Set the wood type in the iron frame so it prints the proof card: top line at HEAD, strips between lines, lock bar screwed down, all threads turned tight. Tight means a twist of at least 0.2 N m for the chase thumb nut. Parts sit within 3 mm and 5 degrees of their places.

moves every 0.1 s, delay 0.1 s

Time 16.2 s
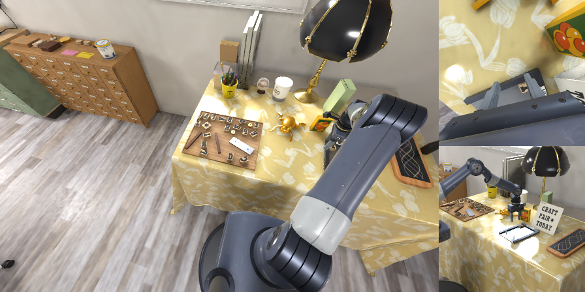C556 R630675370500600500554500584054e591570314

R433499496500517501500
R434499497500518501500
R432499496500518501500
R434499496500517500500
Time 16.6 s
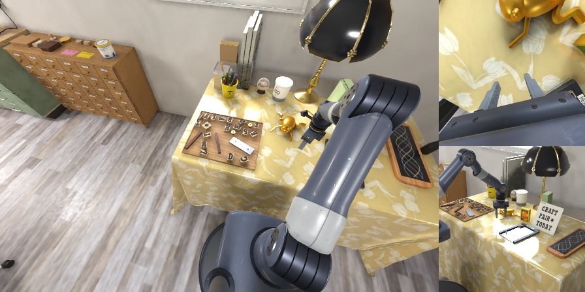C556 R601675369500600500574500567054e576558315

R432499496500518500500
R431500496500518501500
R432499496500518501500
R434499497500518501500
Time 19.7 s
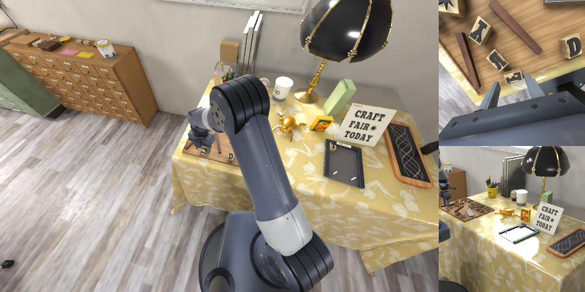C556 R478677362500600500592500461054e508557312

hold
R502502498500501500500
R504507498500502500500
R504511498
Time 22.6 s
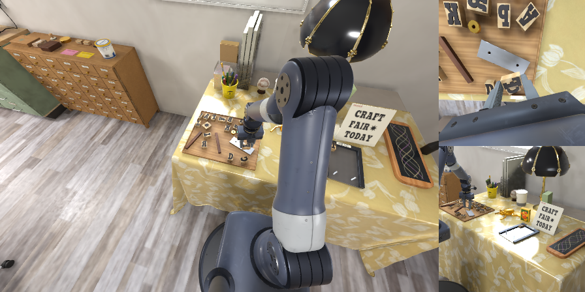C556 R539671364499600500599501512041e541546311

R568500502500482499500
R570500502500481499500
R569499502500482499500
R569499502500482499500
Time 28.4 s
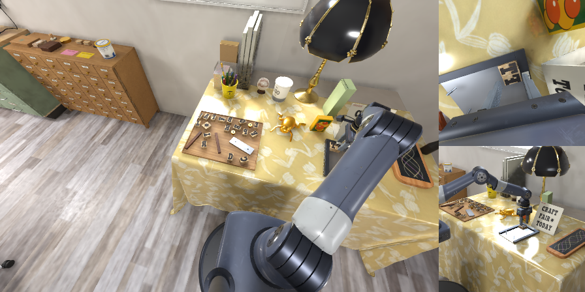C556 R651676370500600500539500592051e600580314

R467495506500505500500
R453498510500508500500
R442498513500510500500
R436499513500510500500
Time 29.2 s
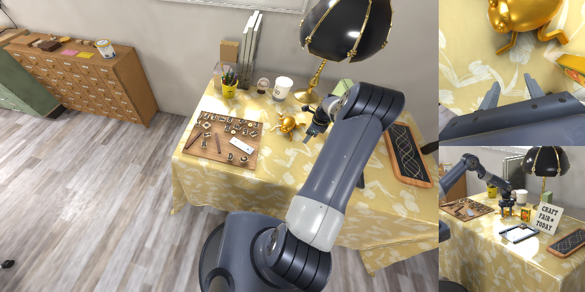C556 R607675379500600500561500579054e579565319

R435499513500510500500
R435500513500511500500
R437499513500511501500
R439499512500510501500
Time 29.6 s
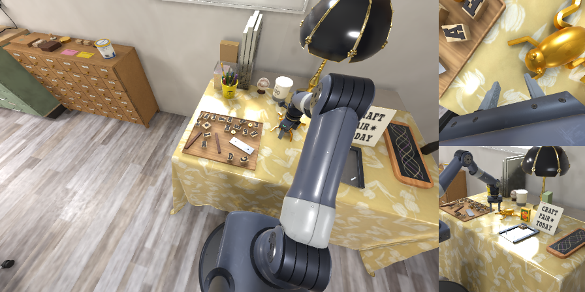C556 R576675386501600499574500567054e560562324

R441499511501510501500
R448499510501508501500
R458499508500507501500
R470499506500505500500
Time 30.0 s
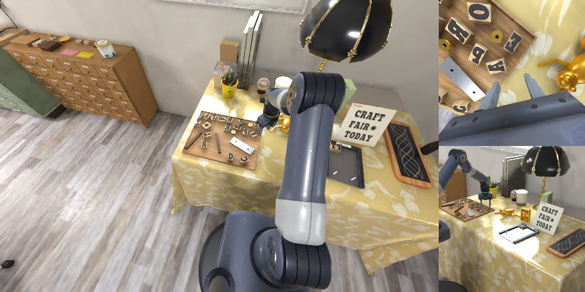C556 R553675391500600500583500556054e548562326

R479500503500503500500
R489502501
R496504500500501501500
R500505500
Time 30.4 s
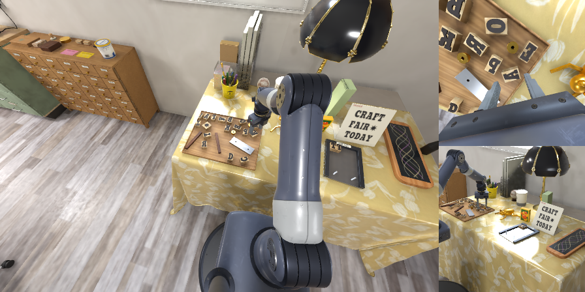C556 R547676392500600500584500554054e545564327

R501504499
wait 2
R500499499
hold
R500500499
R500503499
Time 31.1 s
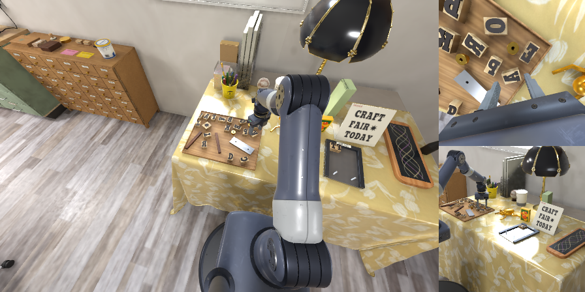C556 R547677392500600500584500554054e545565328

R500506499
R500510499501501500500
R500512499
R500510499500500500500
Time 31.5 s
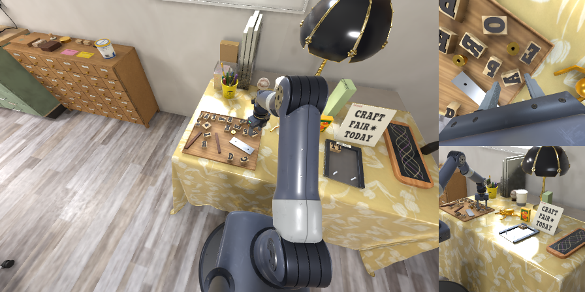C556 R546681392500600500585500553054e545567329

R500505499
R500501499
hold
R500499499500500500481
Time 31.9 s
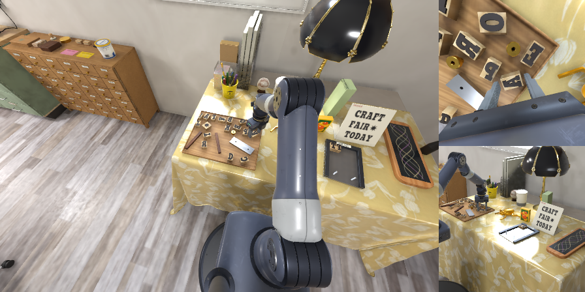C556 R546683392500600500585500553054e545568330

hold
hold
R501499499
hold
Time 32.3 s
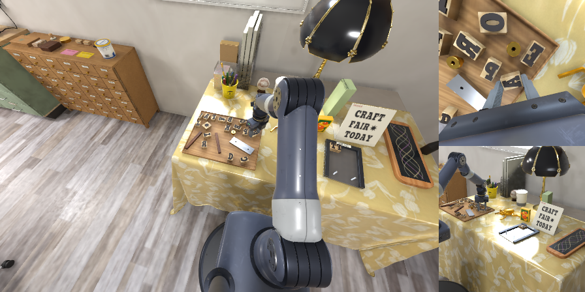C556 R546683392500600500585500553041e545568330

hold
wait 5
R501493498
R501485498
R503474499500502500500
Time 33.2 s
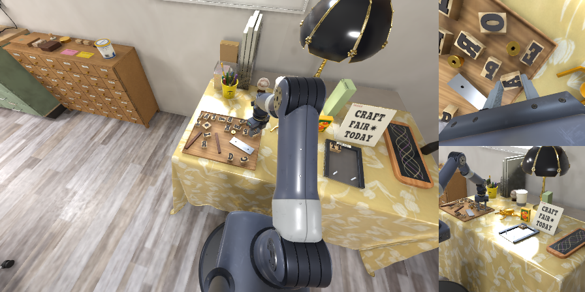C556 R547681392500600500585500553041e545566329

R508468498500505500500
R521476495500512500500
R535488491500522500500
R550496487500532500500
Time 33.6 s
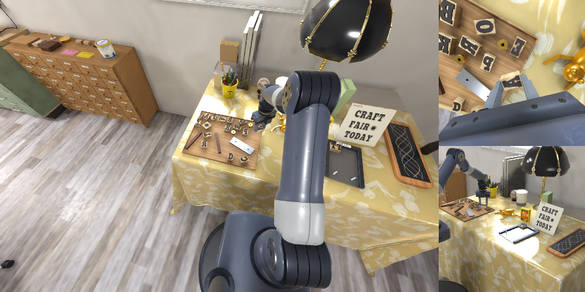C556 R553671391500600500591500541041e547561325

R561498485500539500500
R566499484500541500500
R567500484500542500500
R566499484500542500500
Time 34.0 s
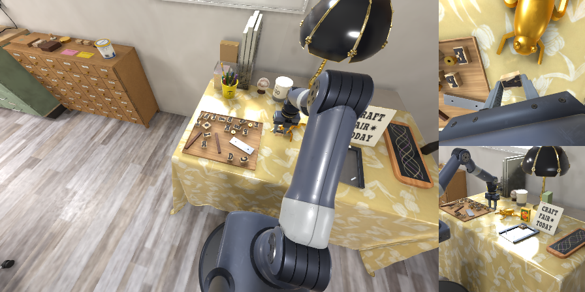C556 R583671384500600500597500474041e564559321

R567499483500543500500
R567499483500543499500
R566499484500542499500
R566499484500542500500
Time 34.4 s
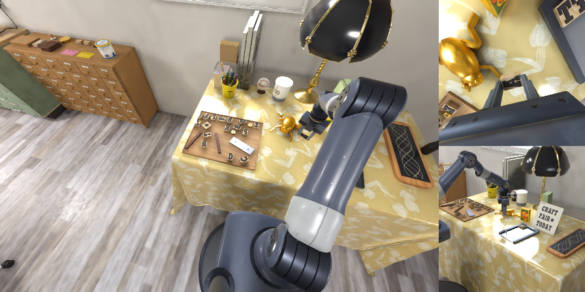C556 R613671377500600500560500420041e579563317

R566499484500542500500
R566500483500542500500
R562500484500540499500
R554499486500535499500
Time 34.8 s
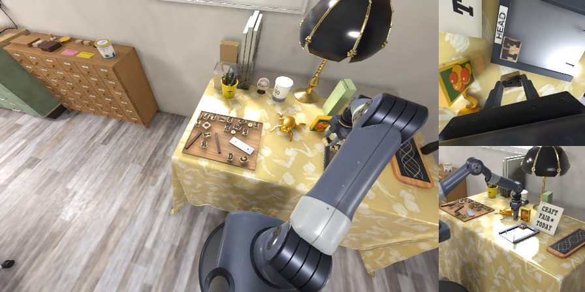C556 R641671371500600500501500400041e594572314

R547499488500531499500
R535499491500523500500
R524500493501516500500
R513504496501508499500
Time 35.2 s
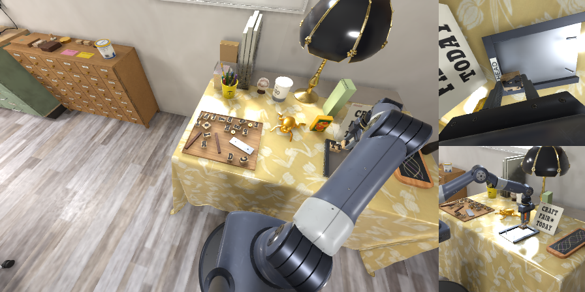C556 R656671367499600500467499405041e601579312

R506507498500504499500
R501508499
R499506500
R499502500
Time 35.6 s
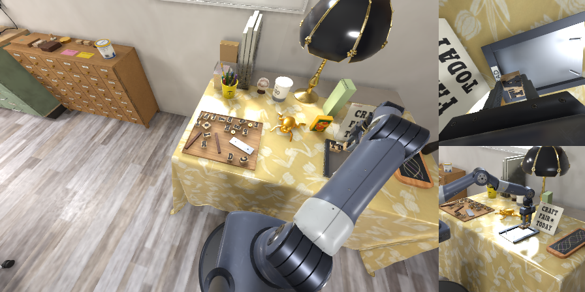C556 R659674366500600500462500408041e603583312

hold
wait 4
R499499500
hold
R499499499
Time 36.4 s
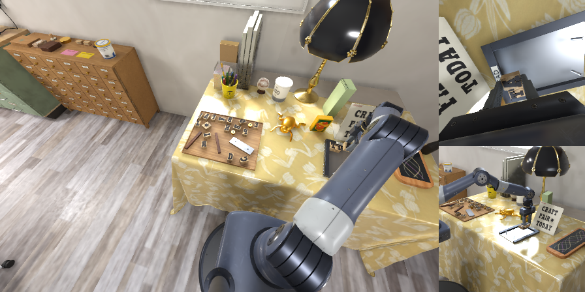C556 R659675367500600500462500408041e603583312

hold
hold
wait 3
R500503499
R500507499
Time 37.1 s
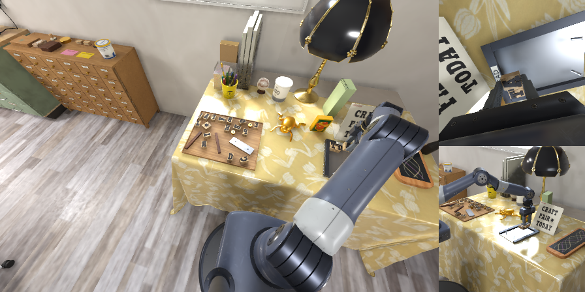C556 R659675367500600500462500408041e604583312

R499511499
R499512499
R499512500
R500509500
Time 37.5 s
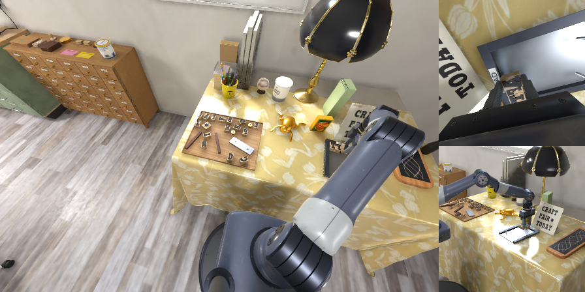C556 R659679366500600500462500408041e604586312

R499505501
R498502501
R498500502
R498499501
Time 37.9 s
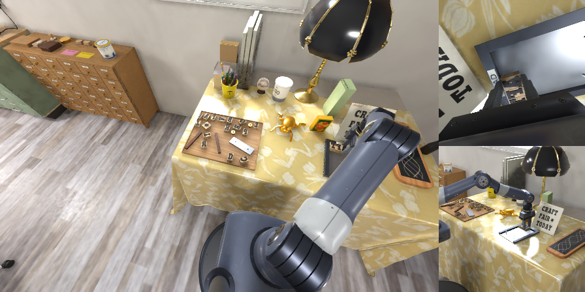C556 R658682367500600500462500408041e604588313

hold
R499499500
hold
hold
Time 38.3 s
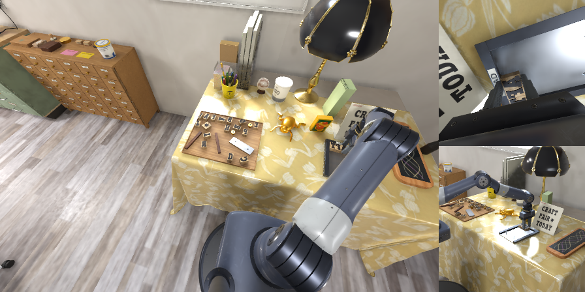C556 R658682368500600500462500407041e604588313

R499499500500500500510
R499498499500500500505
hold
R500497499
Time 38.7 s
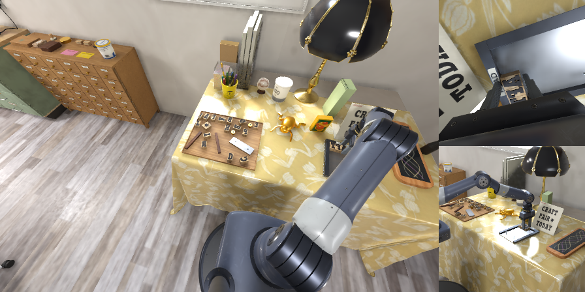C556 R658682368500600499462500407046e604588313

R500494499
R499489499
R497483500
R492482501500498500503
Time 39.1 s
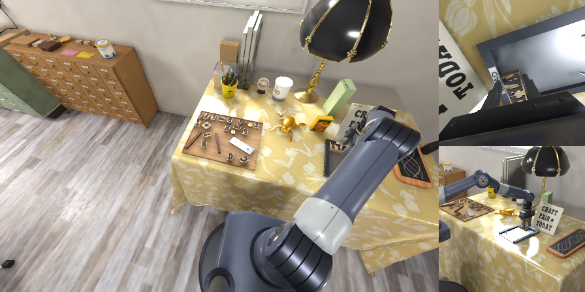C556 R658679367500600500462500407046e603585313

R480487505500493500500
R466495509500489500500
R452498513500485500500
R442498515500481500500
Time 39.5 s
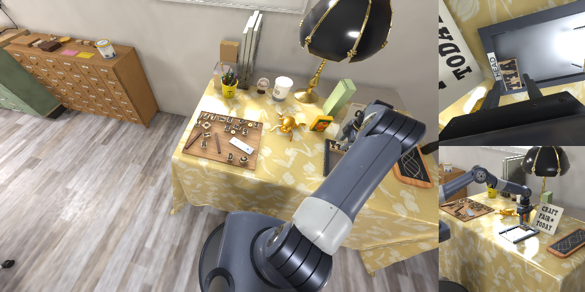C556 R647675371500600500474500404049e596576315

R436499517500479500500
R437499517500479500500
R435499517500478501500
R437499517500479501500
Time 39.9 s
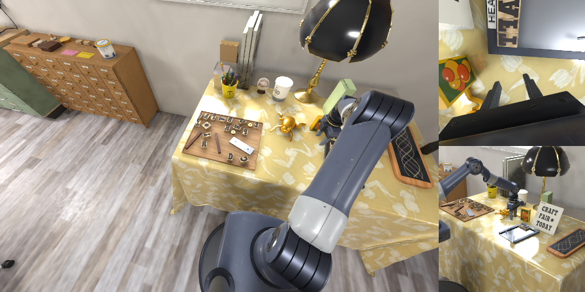C556 R623675377501600500502500400049e585569318

R435499517500479501500
R435499517500479500500
R436499516501479500500
R436499517501479501500
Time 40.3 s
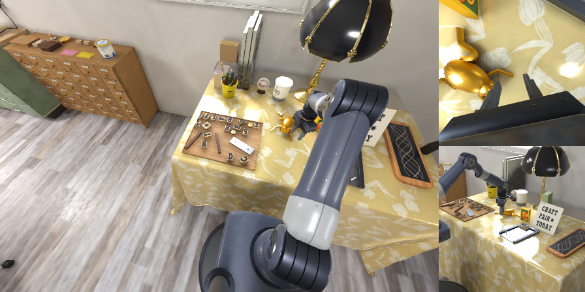C556 R595675385501600499533499406049e571565323

R437499517500479501500
R437500517500479500500
R435500516500479500500
R436499516500479501500
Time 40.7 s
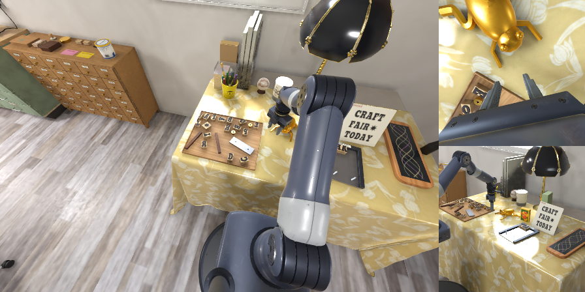C556 R567675393501600500562500422049e556564327

R439498516500480501500
R442499515500480500500
R449499513500483500500
R458499510500486501500
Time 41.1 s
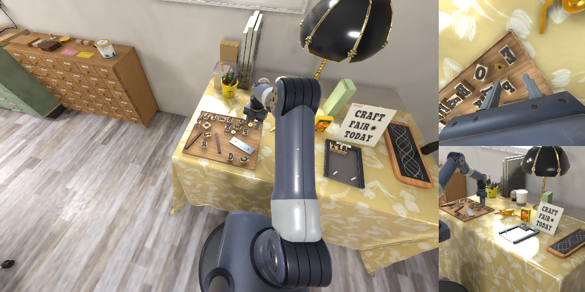C556 R540675400501600500584499445049e541569330

R469499508501490501500
R480500505501493500500
R489502502
R495505500500499501500
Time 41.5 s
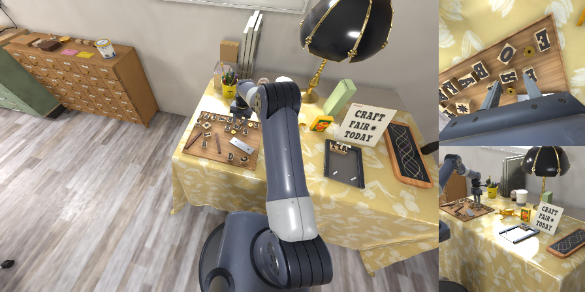C556 R525675404501600500591499460049e534573332

R500505500
R501503499
R501501499
hold
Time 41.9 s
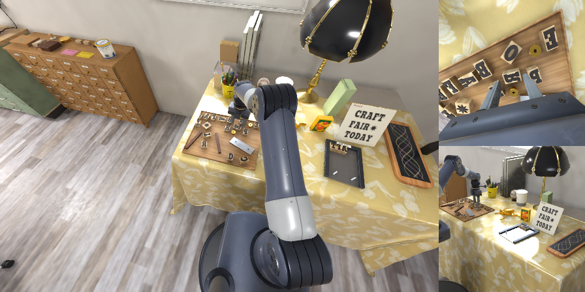C556 R524677404500600500592500461049e533574333

hold
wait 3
R501499498
R502499498
hold
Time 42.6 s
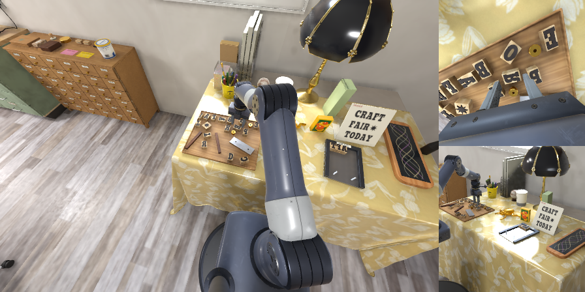C556 R524677404500600500592500460049e533574333

hold
R500499499
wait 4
R500500499
R500502499500501500500
R500506499500502500500
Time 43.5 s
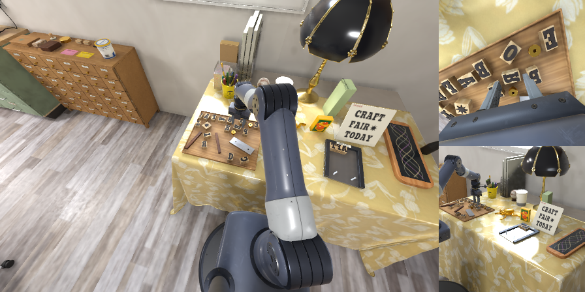C556 R524678404500600500592500460049e533575333

R500508499500502500500
R500510499
R500510498
R501507498
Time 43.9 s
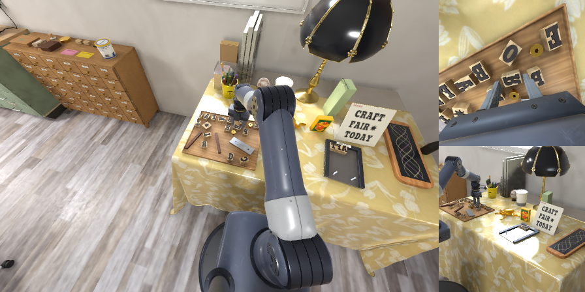C556 R524681404500600500591500458049e533577334

R501503499
hold
hold
R500499499500500500486
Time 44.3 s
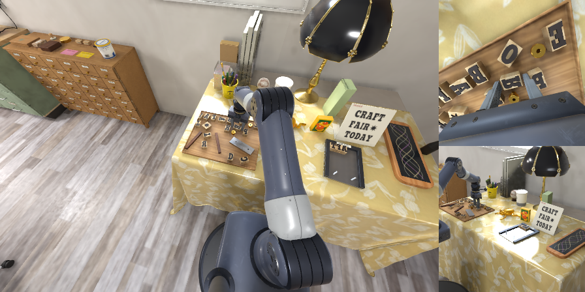C556 R524684404500600500591500458049e533578334

hold
hold
hold
hold
hold
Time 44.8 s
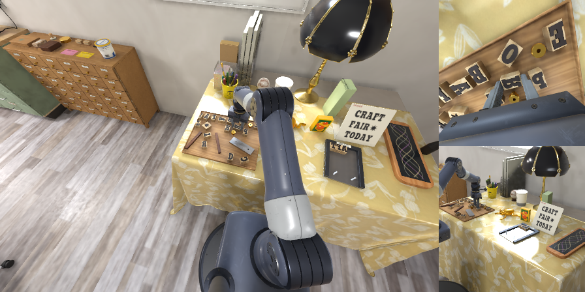C556 R524684404500600499591500458041e533578334

R501493499
R501486499
R502475499501501500500
R506469497500502500500
R517476494500505500500
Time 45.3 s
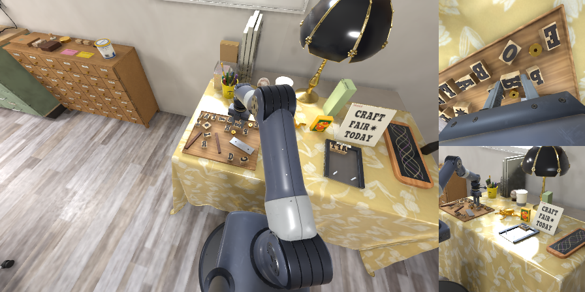C556 R524678404500600500591500458041e533574333

R529487491500509500500
R543494487500513500500
R554497484500516500500
R561499482500518500500
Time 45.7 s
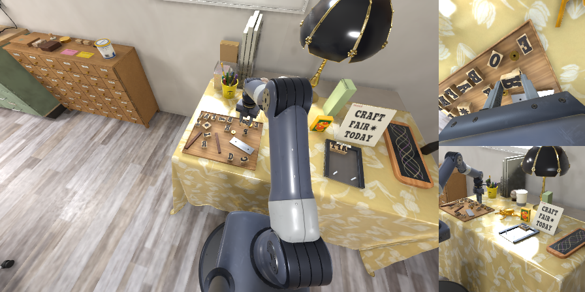C556 R536671401500600500584500446041e540567329

R563499481500519500500
R563499481500519500500
R562499481500519499500
R562499482500519499500
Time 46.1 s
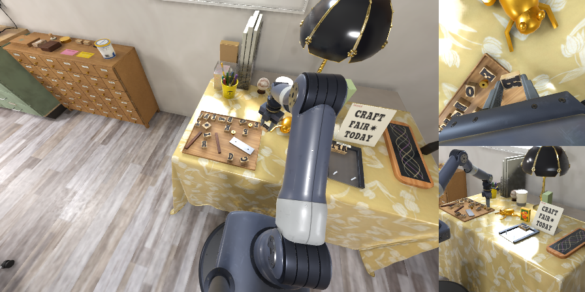C556 R563671393499600500566500425041e554562325

R562499482500519500500
R564500481500519500500
R562499481500519500500
R562499481500519499500
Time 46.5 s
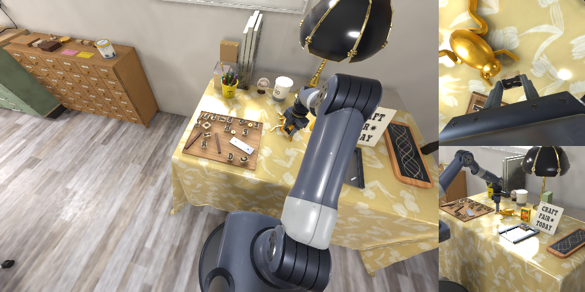C556 R591671385500600500541500409041e568562321

R563499481500519499500
R562499481500519500500
R562499481500519500500
R561499481500519499500
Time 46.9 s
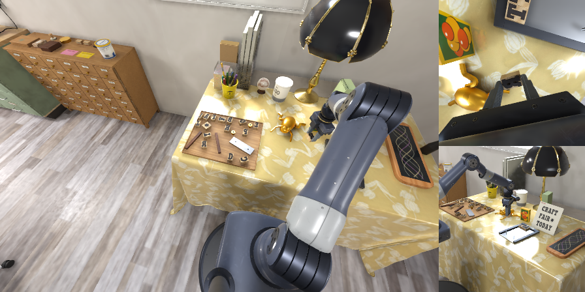C556 R618671377500600500512500401041e582565317

R561499481500519499500
R560499482500518500500
R556499483500517500500
R549500485500515499500
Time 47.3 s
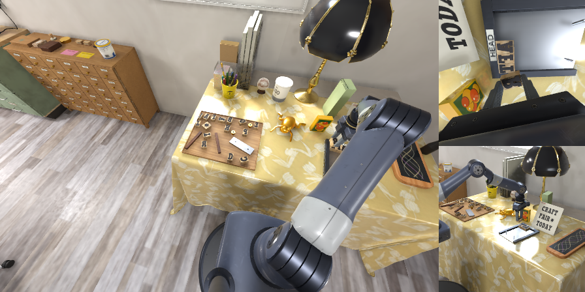C556 R645671370499600500484500401041e596573313

R539499488500512499500
R528499491500509500500
R519501493500506500500
R509505496500503499500
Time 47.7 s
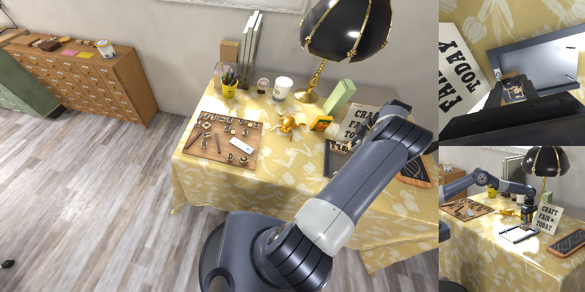C556 R664671364499600500464499407041e606585310

R503508499
R500508500
R500506499
hold
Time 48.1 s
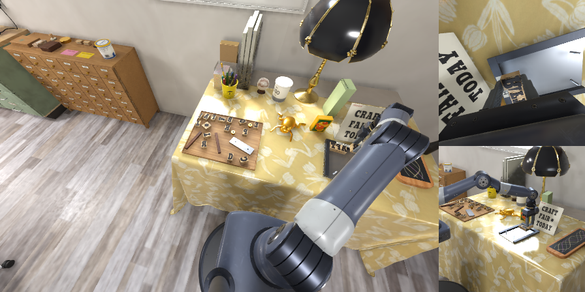C556 R666674364500600500462500407041e607587310

R499500499
hold
hold
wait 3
R498499500
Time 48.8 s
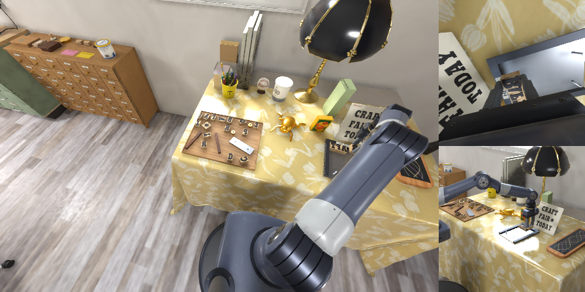C556 R666675364500600500462500407041e607588310

hold
hold
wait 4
R499502499
R498505499
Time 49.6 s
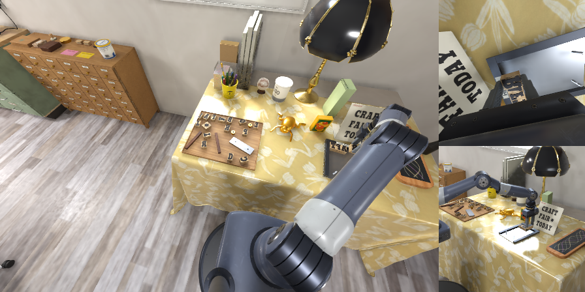C556 R666675364500600500462500407041e607587310

R498509500
R499512500
R499512499
R499509499
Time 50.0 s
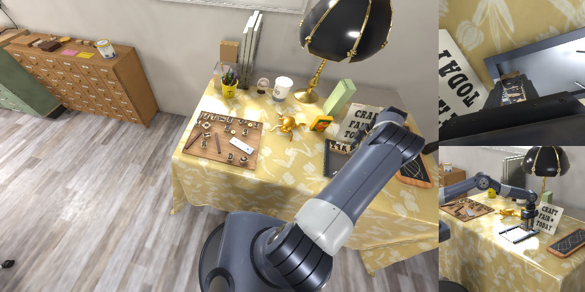C556 R665679364500600500462500407041e607589311

R499505501
R499502502
R498500502
R498499501
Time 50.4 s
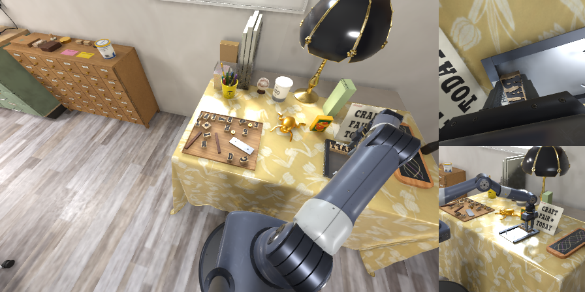C556 R665682365500600500462500407041e607592312

hold
hold
R499499500501500501510
R499498500501500501505
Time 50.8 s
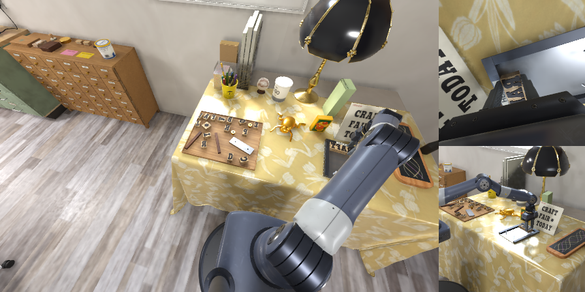C556 R665682365500600500462500407046e607592312

hold
R499497499
R499494499
R499489499
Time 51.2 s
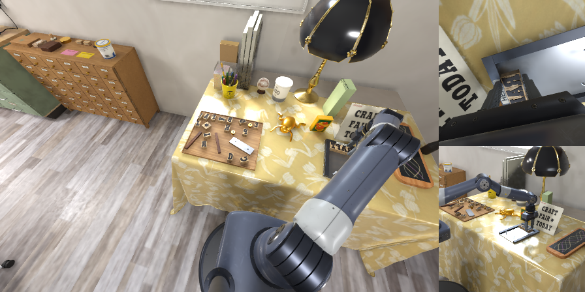C556 R665682365500600500462500407046e607592312

R497483498500499500500
R493481498500497500508
R480486498500491500500
R466495497500485500500
